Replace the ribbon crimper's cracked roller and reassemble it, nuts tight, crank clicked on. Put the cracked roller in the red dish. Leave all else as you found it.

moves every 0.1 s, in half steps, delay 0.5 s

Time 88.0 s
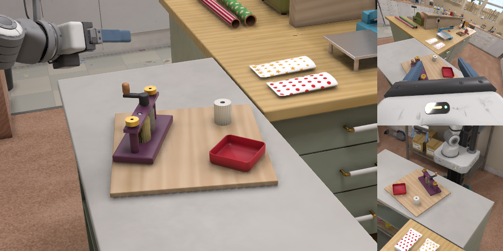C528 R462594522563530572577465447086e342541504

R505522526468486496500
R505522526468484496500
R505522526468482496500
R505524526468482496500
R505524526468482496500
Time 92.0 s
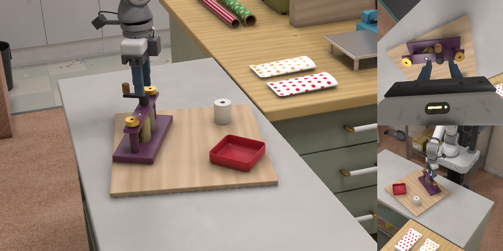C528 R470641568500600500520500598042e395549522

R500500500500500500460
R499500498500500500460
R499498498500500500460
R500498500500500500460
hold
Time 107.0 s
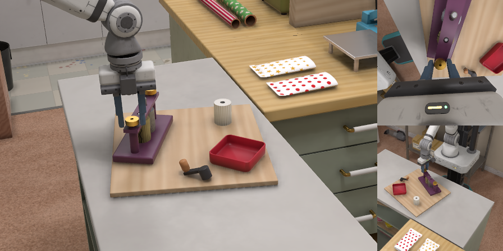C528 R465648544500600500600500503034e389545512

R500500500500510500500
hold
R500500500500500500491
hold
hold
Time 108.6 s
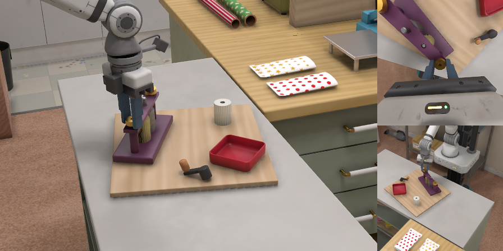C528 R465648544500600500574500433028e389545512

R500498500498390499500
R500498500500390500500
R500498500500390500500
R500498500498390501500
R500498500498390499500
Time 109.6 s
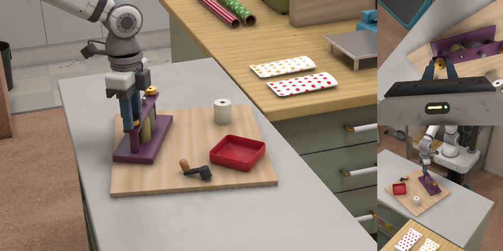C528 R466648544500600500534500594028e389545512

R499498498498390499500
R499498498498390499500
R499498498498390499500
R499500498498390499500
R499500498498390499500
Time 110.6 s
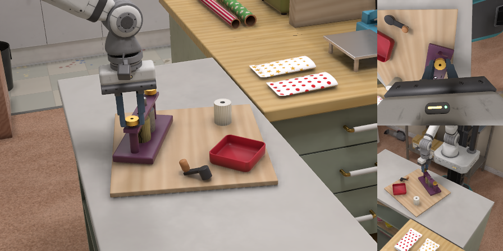C528 R465648544500600500404500474028e389545512

R500500500499414498510
R500500500500458500505
hold
hold
hold
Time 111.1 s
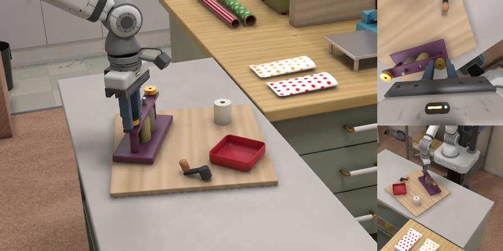C528 R465648544500600500474500404028e389545512

hold
hold
hold
R500498500500546500500
R500498500500592500500
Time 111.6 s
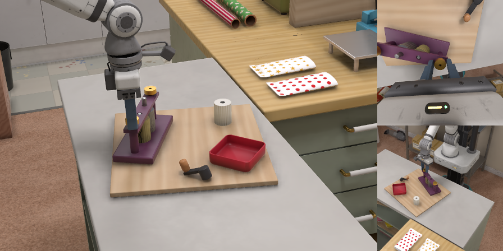C528 R465648544500600500513500401033e389545512

R500500500502608499500
R500500500502610499500
R499500498502610501500
R500500500501610502500
R500500500500610500500
R500500500500610500500
R498498499502610499500
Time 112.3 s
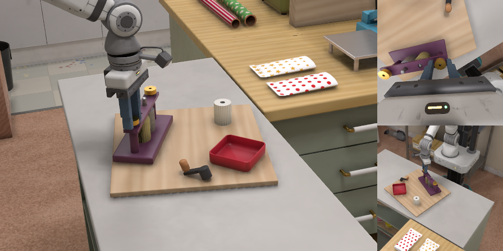C528 R465648544500600500469500405033e389545512

R500500500502610499500
R500500500502610499500
R500500500502610501500
R500498500502610501500
R500500500501610502500
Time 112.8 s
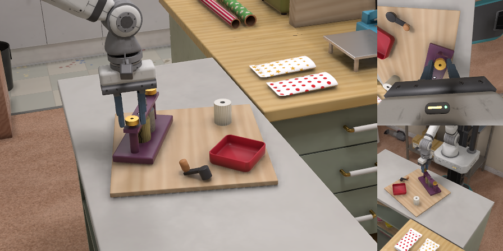C528 R465648544500600500401500489033e389545512

R500500500500610500500
R500500500500610500500
R498498501502610499500
R500500500502610499500
R500500500502608499500
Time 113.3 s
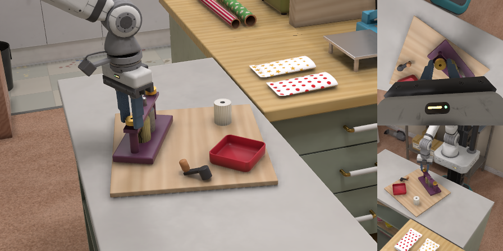C528 R465648543500600500440500580033e388545512

R500500500502608501500
R500500500502610501500
R500500500500610500500
R500498500500610500500
R500498500502610499500
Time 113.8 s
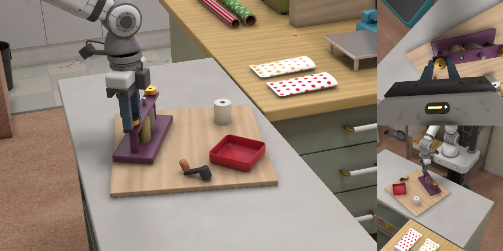C528 R465648544500600500538500592033e388545512

R500500500502610499500
R500500500502610499500
R500500500500610500500
R499500498500602500500
R500500500502564499500
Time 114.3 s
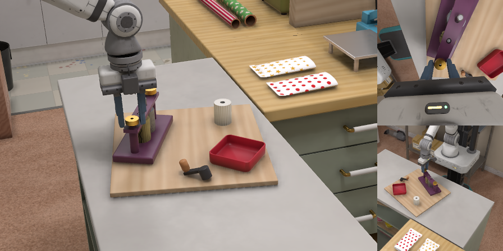C528 R465648544500600500599500515033e389545512

R500498500502524499500
R500498500500504500500
R500500500500500500491
hold
hold
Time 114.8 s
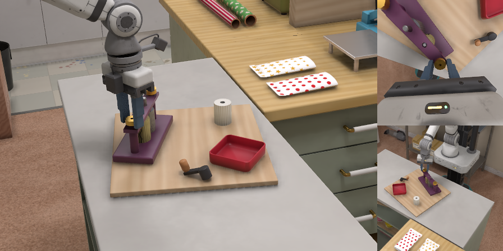C528 R465648544500600500571500430033e389545512

hold
hold
hold
hold
hold
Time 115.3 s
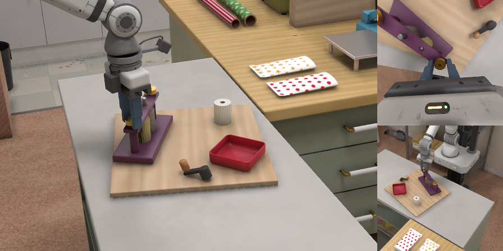C528 R465648544500600500556500417033e388545512

R500500500498492501500
R500500500498454501495
R500500500500412500500
R500500500500394500500
R500500500498390499500
R500500500498390499500
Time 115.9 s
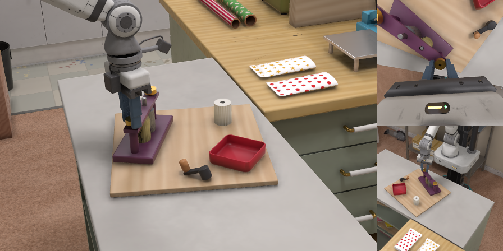C528 R465648544500600500556500417028e388545512

R500500500500390500500
R500500500500390500500
R500500500498390501500
R500500500498390499500
R500500500500390500500
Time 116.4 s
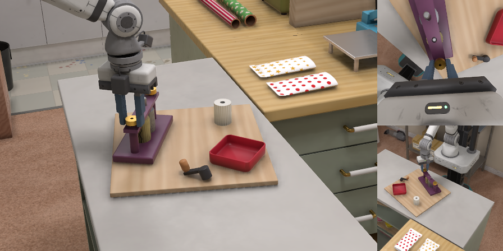C528 R465648544500600500598500478028e389545512

R498500501498390501500
R498500501498390501500
R498500501498390501500
R500500500498390501500
R500500500498390501500
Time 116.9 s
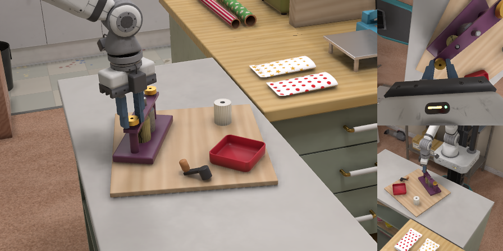C528 R466648544500600500569500573028e389545512

R500500500498390499500
R499500498499390498500
R499498498500390500500
R499500498498390499500
R499500498498390499500
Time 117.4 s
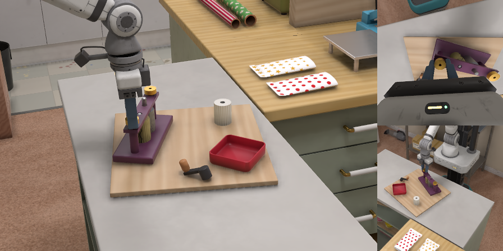C528 R466648544500600500472500596028e389545512

R499500498498390499500
R499500498498390499500
R499500498498390501500
R499500498498390501500
R500500500498390499500
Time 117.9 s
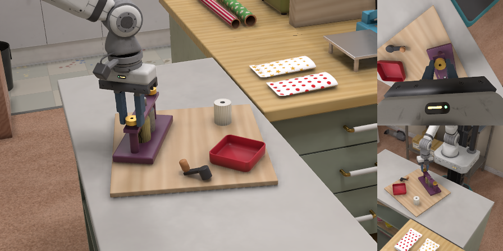C528 R466648544500600500403500525028e388545512

R500500500498390499500
R500500500498390501500
R500498500498396501510
R500498500500436500505
R500500500500478500500
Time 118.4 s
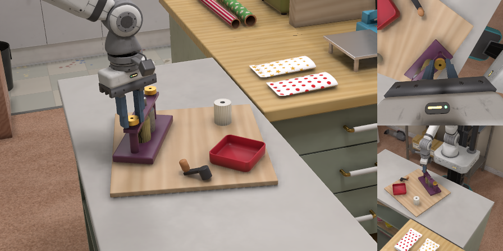C528 R465648544500600500429500429028e389545512

hold
R500500500500500500500
hold
hold
R500500500500546500500
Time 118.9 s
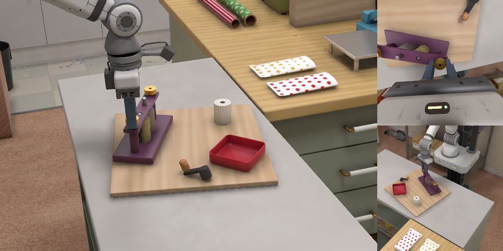C528 R465648544500600500511500401031e389545512

R500500500500592500500
R500498500502608499500
R500498500502610499500
R499500498502610499500
R500500500501610502500
R498500501501610502500
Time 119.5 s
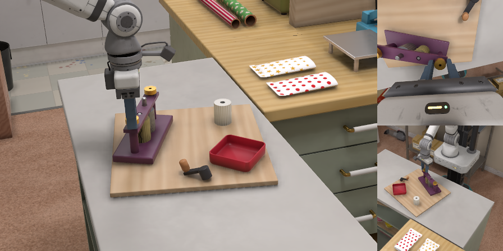C528 R466648544500600500499500400033e389545512

R500500500502610499500
R500500500502610499500
R500500500500610500500
R500500500501610502500
R500498500502610499500
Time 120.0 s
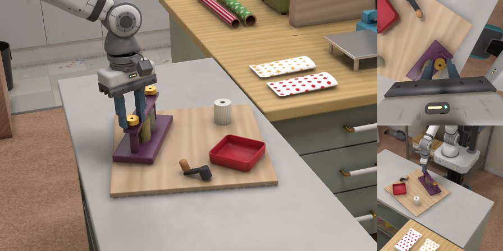C528 R465648543500600500414500449033e389545512

R499498498502610499500
R498500501502610499500
R500500500502610501500
R500500500502610501500
R500500500500610500500
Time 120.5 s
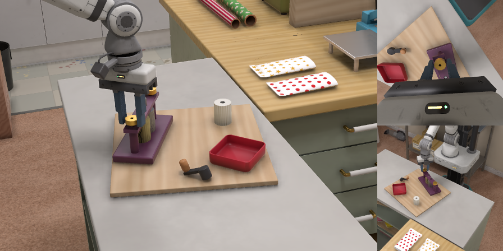C528 R465648544500600500413500548033e389545512

R500500500500610500500
R500500500502610499500
R500500500502610499500
R500498500502610501500
R500498500502610501500
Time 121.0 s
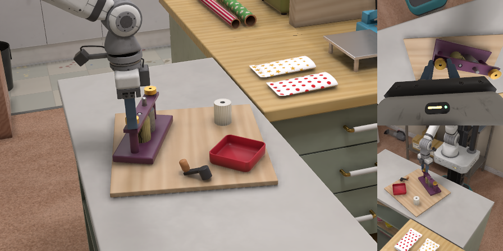C528 R465648543500600500498500600033e388545512

R500500500500610500500
R500500500500610500500
R500500500502610499500
R499500498502610499500
R498500501502610499500
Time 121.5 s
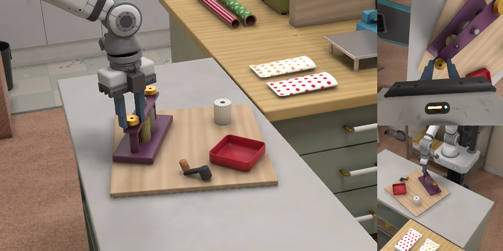C528 R465648544500600500585500553033e388545512

R500500500500602500500
R500500500500564500500
hold
hold
R500498500500500500491
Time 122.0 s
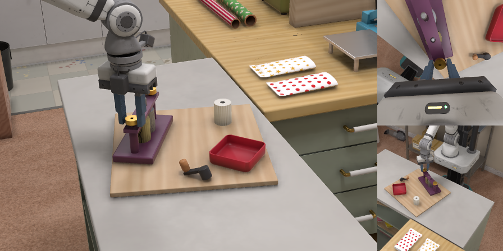C528 R465648543500600500589500454033e388545512

hold
hold
hold
R500500500500492500500
R500500500500454500496
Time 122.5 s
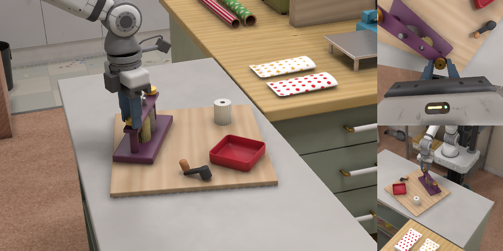C528 R465648544500600500556500417033e388545512

R500500500500412500500
R500500500498394501500
R500500500498392501500
R500500500498390501500
R500500500499390498500
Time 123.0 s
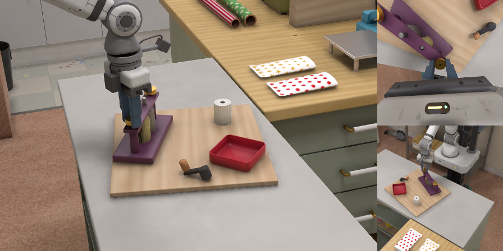C528 R465648544500600500562500421027e388545512

R500500500499390498500
R500500500498390501500
R500500500498390501500
R498500501498390499500
R498500501498390499500
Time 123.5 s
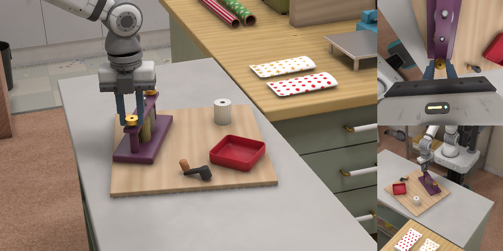C528 R465648544500600500600500509027e389545512

R498500501498390501500
R498500501498390501500
R498500501498390501500
R498500499498390501500
R498500499498390501500
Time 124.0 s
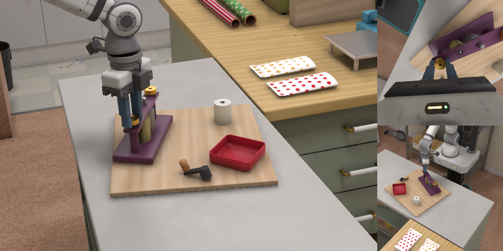C528 R466647544500600500543500590027e388545512

R499500498498390501500
R499500498498390499500
R499500498498390499500
R499500498498390499500
R499500498498390499500
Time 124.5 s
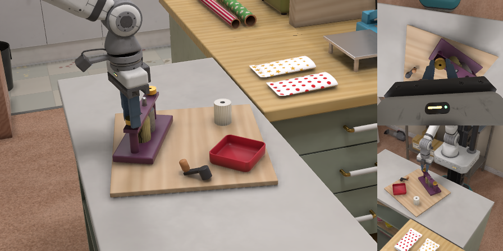C528 R466647544500600501444500583027e388545512

R499500498498390499500
R499500498498390499500
R499500498498390499500
R499498498498388499500
R499496498498388499500
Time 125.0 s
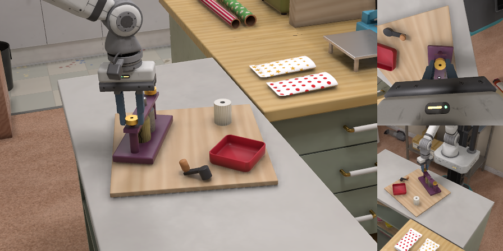C528 R465647544500600501400500494027e389545512

R500494500498390499500
R500494500498398501500
R500494500500436500500
hold
hold
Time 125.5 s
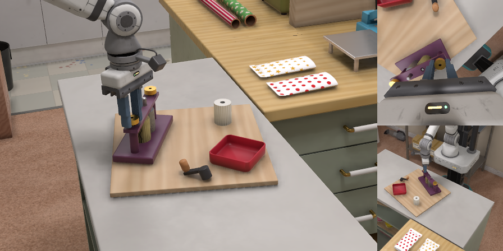C528 R465647544500600500455500411027e388545512

R500494500500500500500
hold
R500494500500500500510
R500494500500500500507
hold
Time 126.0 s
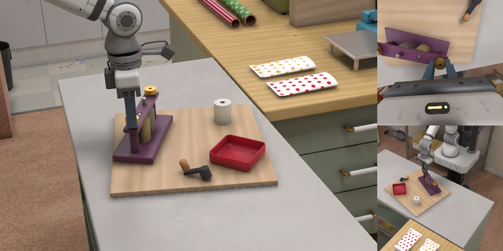C528 R465647544500600500513500401027e388545512

R498498499500500500500
R499502498500508500500
R499502498500546500500
R500502500502586499500
R498500501502606499500
R498500501501610502500
R500500500501610502500
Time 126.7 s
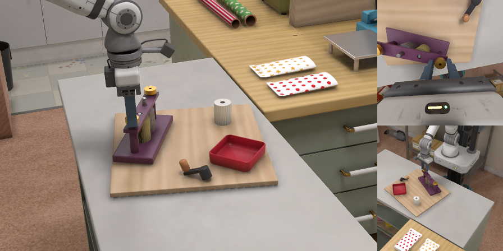C528 R466646544500600500513500401034e388545512

R502500499502610499500
R500500500502610499500
R498500501500610500500
R500500500500610500500
R500500500502610499500
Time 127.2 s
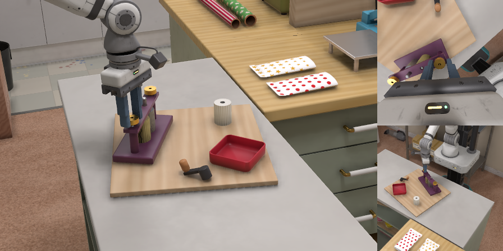C528 R465647543500600500450500413034e388545512

R500500500502610501500
R500500500502610501500
R500500500500610500500
R500500500500610500500
R500500500502610499500
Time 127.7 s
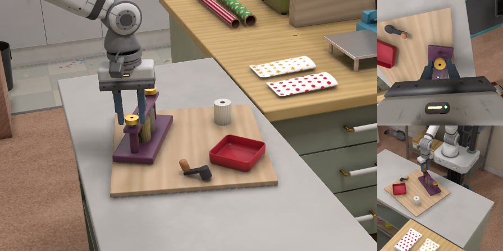C528 R465647544500600500400500509034e388545512

R500500500502610499500
R500500500502610499500
R500500500502610501500
R500500500502610501500
R500500500502610499500
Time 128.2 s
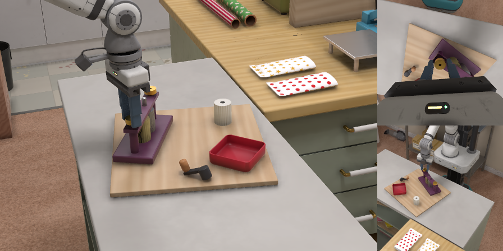C528 R465647544500600500457500591034e388545512

R500500500500610500500
R500500500500610500500
R500500500502610499500
R498500501502610499500
R499500498502610499500
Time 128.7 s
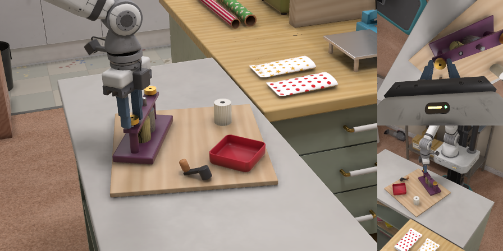C528 R466647544500600500557500583034e388545512

R500500500502610499500
R500500500502610501500
R500500500502602501500
R500500500500564500500
hold
